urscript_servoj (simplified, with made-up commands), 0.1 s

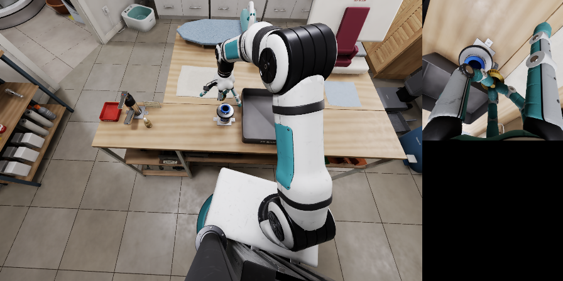R joints -32 41 90 0 49 33, 566 314 167, 1 0 -100, 100 -3 1, 7, tips 0 -11 133, 101 -33 139, 7 10 132, -6 9 132, -99 -32 140. Torso joints 745. Base. Head 17 65. Camera 0 206 868, 40 12 -91, 29 -96 0
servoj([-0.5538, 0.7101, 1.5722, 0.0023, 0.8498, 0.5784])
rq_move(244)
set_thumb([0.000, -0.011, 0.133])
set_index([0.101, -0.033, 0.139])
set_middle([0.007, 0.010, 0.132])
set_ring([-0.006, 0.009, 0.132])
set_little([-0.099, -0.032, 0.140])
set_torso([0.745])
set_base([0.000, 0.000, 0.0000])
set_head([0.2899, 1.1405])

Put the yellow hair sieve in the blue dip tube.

servoj([-0.5532, 0.6360, 1.7152, 0.0028, 0.7891, 0.5776])
rq_move(255)
set_thumb([0.000, -0.009, 0.131])
set_index([0.104, -0.034, 0.136])
set_middle([0.004, 0.007, 0.129])
set_ring([-0.004, 0.008, 0.131])
set_little([-0.098, -0.031, 0.140])
